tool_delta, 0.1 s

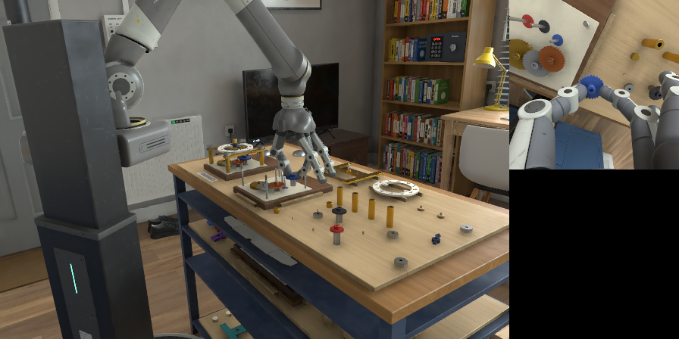R 95 337 1067, 1 100 0, 82 -1 -58, 18, tips 0 -23 176, 30 101 174, 0 18 179, -30 100 174. Base. Camera 461, -1 30 95, 100 5 0

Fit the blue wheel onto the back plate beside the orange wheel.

R534464493500500511485t500516494i500498501m500476489r500499501 B500500500
